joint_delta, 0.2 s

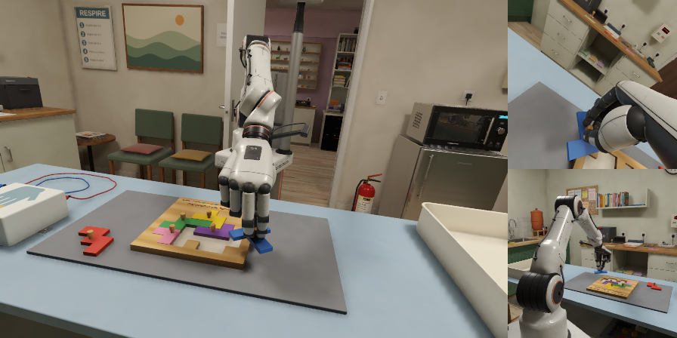R joints -32 36 82 -21 29 15, 701 401 100, 1 3 -100, 94 34 2, 3, tips 21 55 177, 34 80 179, 9 78 178, -14 58 87, -30 57 78. Torso joints 459. Base. Camera 1150 615 404, -84 -43 -32, -48 88 7

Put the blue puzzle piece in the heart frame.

R532489521663470298497t500506498i499496499m500499500r500500500l500500500 B500500500
